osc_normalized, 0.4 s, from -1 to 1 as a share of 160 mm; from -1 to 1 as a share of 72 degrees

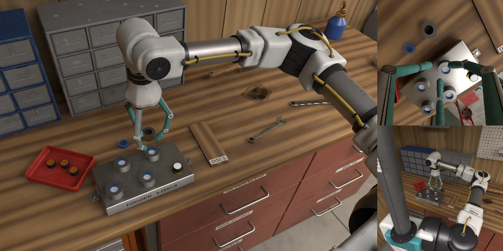R 572 66 90, -1 0 -100, -98 -22 1, 38, tips 0 -26 199, 22 13 199, -22 13 200. Camera 64 313 725, 56 -42 -72, -57 -82 4

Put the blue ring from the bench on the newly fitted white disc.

[0.401, 0.152, -0.183, -0.003, 0.001, -0.027, 0.56, 0.000, 0.000, 0.000, 0.000, 0.000, 0.000, 0.000, 0.000, 0.000]
